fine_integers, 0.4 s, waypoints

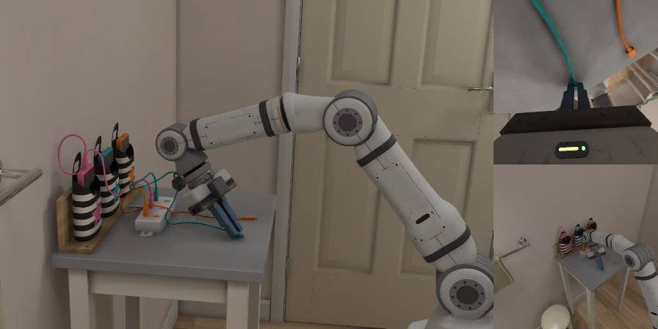R 539 53 870, -60 -5 -80, -27 -93 26, 7. Base. Camera 48 1290 1409, 34 -90 -28, -93 -36 3
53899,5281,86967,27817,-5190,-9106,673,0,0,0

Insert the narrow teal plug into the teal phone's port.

51467,5437,87567,29764,-3603,-9413,0,18,0,0
